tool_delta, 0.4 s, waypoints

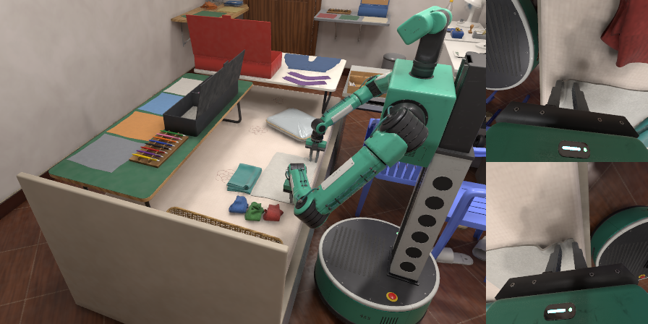R 410 1133 1653, -6 99 -14, 93 0 -37, 22. L 257 1133 1291, 5 99 13, -93 0 36, 22. Base. Camera 1150, 0 57 82, 100 0 0

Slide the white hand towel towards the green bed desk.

R501496502500501500494 L499503502498500500496 B500500500
